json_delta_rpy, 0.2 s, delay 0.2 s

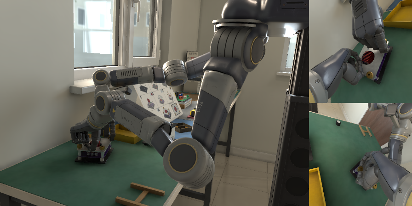R 511 105 44, 0 0 -100, -65 76 0, 8, tips 16 31 106, 21 64 108, 7 44 71, -10 40 63, -21 39 57. L 522 215 38, 11 -3 -99, -94 33 -11, 0, tips 18 -40 103, 21 -50 105, 7 -45 63, -10 -43 56, -22 -42 51. Base. Camera 5 882 386, 38 -90 -21, -92 -40 5

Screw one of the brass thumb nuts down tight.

{"right": {"grip": 0.00, "thumb": {"thumb_x": 4.5, "thumb_y": 6.5, "thumb_z": -0.9}, "index": {"index_x": -3.5, "index_y": -6.5, "index_z": -1.9}}}
